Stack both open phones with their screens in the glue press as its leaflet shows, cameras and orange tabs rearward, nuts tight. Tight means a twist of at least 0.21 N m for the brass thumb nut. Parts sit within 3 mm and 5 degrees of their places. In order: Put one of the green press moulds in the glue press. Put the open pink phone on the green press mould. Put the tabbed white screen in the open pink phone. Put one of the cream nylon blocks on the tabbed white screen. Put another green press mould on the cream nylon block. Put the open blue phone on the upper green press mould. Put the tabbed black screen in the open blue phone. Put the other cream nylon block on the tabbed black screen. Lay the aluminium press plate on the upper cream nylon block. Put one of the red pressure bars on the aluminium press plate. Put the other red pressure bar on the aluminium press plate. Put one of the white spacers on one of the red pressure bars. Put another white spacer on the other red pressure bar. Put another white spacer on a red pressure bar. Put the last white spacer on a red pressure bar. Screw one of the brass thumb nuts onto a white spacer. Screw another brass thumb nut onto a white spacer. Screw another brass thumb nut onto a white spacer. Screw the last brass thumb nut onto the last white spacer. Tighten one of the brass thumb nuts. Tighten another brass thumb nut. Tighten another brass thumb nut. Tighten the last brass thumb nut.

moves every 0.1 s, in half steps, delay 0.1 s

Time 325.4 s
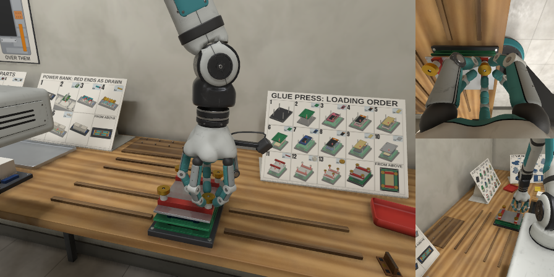C519 R503565358500600500409500459033t500475647i523492646m514520646r485520646l477492646e448417349

R489486514500422500500
R489496519500404500500
R488498521500396500500m500501500
R488500521500392500500l499500500
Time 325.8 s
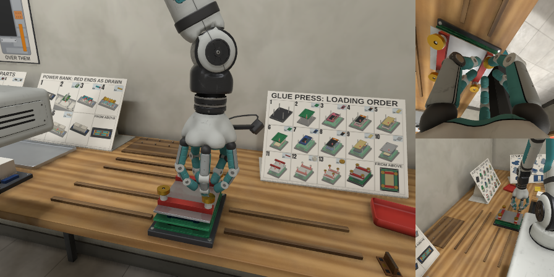C519 R501561361500600500442500418034t500475647i524492646m514520647r485520646l477492647e444415350

R488500521500390500500
R486498520500390500500
R486498520502392501500
R488498521502392501500
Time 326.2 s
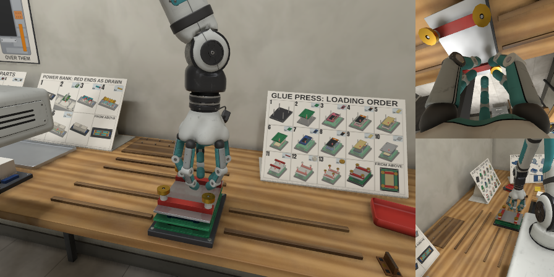C519 R498561366500600499522499403034t500475647i524492646m514521647r485520646l476492647e443414352

R488498521500392500500
R488498521500392500500
R485500521500392500500
R485500521500392500500
